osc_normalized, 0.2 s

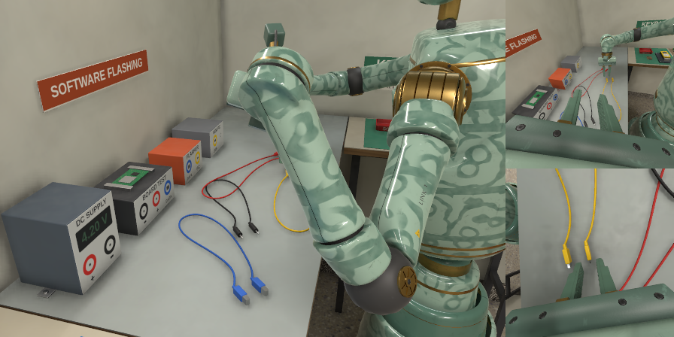R 459 -59 38, -12 22 -97, 88 48 0, 24. L 337 362 320, 48 -80 -38, -88 -38 -30, 29. Base. Camera 45 963 511, 42 -81 -42, -89 -46 0

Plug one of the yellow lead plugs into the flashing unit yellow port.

[-0.008, 0.019, -0.088, 0.005, -0.009, -0.001, 0.57, 0.009, -0.021, -0.013, -0.005, 0.025, 0.000, 0.50, 0.000, 0.000, 0.000]
